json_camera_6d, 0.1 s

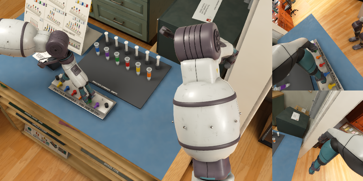R 211 -51 880, 2 57 82, 76 -54 36, 119, tips 21 -14 152, 30 130 154, 6 130 155. L -274 -7 1355, -22 43 88, -81 -58 9, 119, tips 21 13 152, 34 -130 154, 9 -131 154. Base. Camera 1189, -2 -57 -82
{"right": {"position": [0.211, -0.051, 0.880], "rotation": [-0.647, -0.618, 0.446, 0.762, -0.540, 0.358], "gripper": 0.119, "thumb": [0.021, -0.014, 0.152], "index": [0.030, 0.130, 0.154], "middle": [0.006, 0.130, 0.155]}, "left": {"position": [-0.274, -0.007, 1.355], "rotation": [-0.550, 0.689, -0.472, -0.806, -0.585, 0.087], "gripper": 0.119, "thumb": [0.021, 0.013, 0.152], "index": [0.034, -0.130, 0.154], "middle": [0.009, -0.131, 0.154]}, "base": [0.000, 0.000, 0.000]}

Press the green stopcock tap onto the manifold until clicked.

{"right": {"position": [0.212, -0.051, 0.881], "rotation": [-0.647, -0.618, 0.446, 0.762, -0.539, 0.359], "gripper": 0.119, "thumb": [0.021, -0.014, 0.152], "index": [0.030, 0.130, 0.154], "middle": [0.006, 0.130, 0.155]}, "left": {"position": [-0.276, 0.001, 1.366], "rotation": [-0.550, 0.688, -0.473, -0.806, -0.585, 0.087], "gripper": 0.119, "thumb": [0.021, 0.014, 0.153], "index": [0.034, -0.130, 0.154], "middle": [0.009, -0.131, 0.154]}, "base": [0.000, 0.000, 0.000]}
